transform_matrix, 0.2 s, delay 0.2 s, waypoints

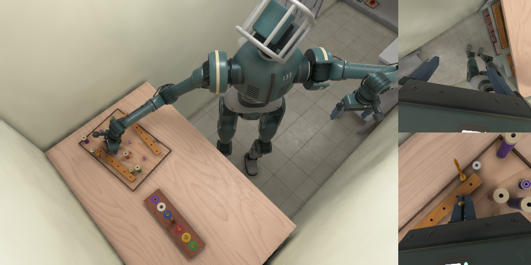R 221 -779 46, 16 -47 -87, -95 -32 0, 4. L 289 279 455, 0 0 -100, 0 -100 0, 110. Base. Camera 828 -302 1421, -45 0 -89, 3 100 -1
right matrix: 0.279 -0.947 0.160 0.221 -0.822 -0.321 -0.470 -0.779 0.496 -0.001 -0.868 0.046; gripper: 0.004
left matrix: 1.000 0.001 0.000 0.289 0.001 -1.000 0.002 0.279 0.000 -0.002 -1.000 0.455; gripper: 0.110
base: 0.000 0.000 0.000

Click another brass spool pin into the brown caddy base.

right matrix: 0.278 -0.947 0.160 0.231 -0.822 -0.321 -0.470 -0.769 0.497 -0.001 -0.868 0.066; gripper: 0.000
left matrix: 1.000 0.001 -0.001 0.288 0.001 -1.000 0.000 0.279 -0.001 0.000 -1.000 0.454
